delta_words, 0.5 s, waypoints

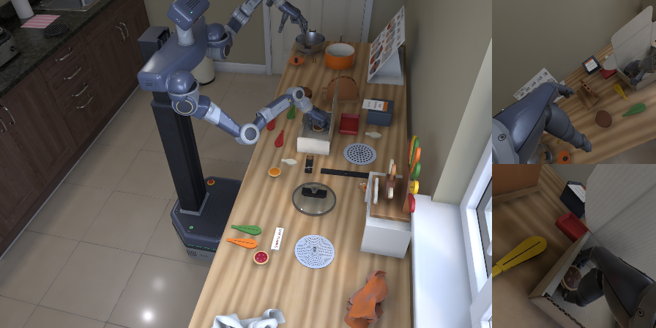R 253 1261 1539, 0 100 0, 100 0 -9, 47, tips 16 15 124, 24 76 126, 6 77 125, -10 42 57, -22 41 52. L 151 898 1834, 0 100 0, -97 0 25, 96, tips 15 12 123, 24 -105 124, 6 -106 125, -10 -40 66, -22 -39 60. Base. Camera 1279, -5 69 72, 100 8 0

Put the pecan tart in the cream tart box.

R right 1 up 16 tipaway 0 open 20t499488500i500513500m500512500r501498503l501499502 L right 0t500500500i499500500m500500500r500500500l501500500 B500500500
